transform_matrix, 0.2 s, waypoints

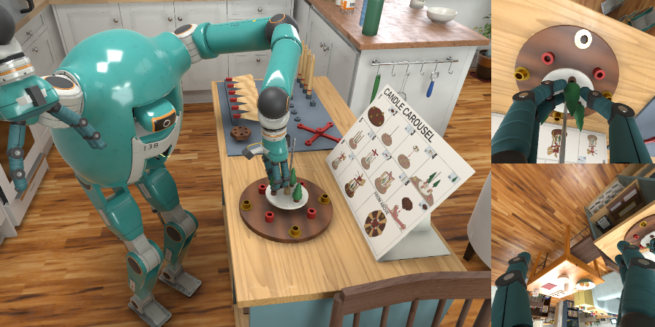R 334 -387 339, 34 0 -94, 0 100 0, 126, tips 0 -75 146, 12 74 147, -12 74 147. L 523 38 104, 3 8 -100, -84 54 2, 18, tips 0 18 145, 12 -17 147, -12 -16 147. Base. Camera 901 -633 728, -46 66 -60, 82 58 1
right matrix: -0.939 -0.003 0.344 0.334 -0.003 1.000 0.002 -0.387 -0.344 0.000 -0.939 0.339; gripper: 0.126; thumb: 0.000 -0.075 0.146; index: 0.012 0.074 0.147; middle: -0.012 0.074 0.147
left matrix: -0.539 -0.842 0.027 0.523 -0.838 0.540 0.075 0.038 -0.078 0.018 -0.997 0.104; gripper: 0.018; thumb: 0.000 0.018 0.145; index: 0.012 -0.017 0.147; middle: -0.012 -0.016 0.147
base: 0.000 0.000 0.000

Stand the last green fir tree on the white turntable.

right matrix: -0.940 0.006 0.342 0.333 0.006 1.000 -0.001 -0.386 -0.342 0.001 -0.940 0.340
left matrix: -0.538 -0.842 0.043 0.524 -0.839 0.540 0.064 0.040 -0.078 -0.002 -0.997 0.096; gripper: 0.004; thumb: 0.000 0.012 0.143; index: 0.012 -0.013 0.145; middle: -0.012 -0.011 0.145
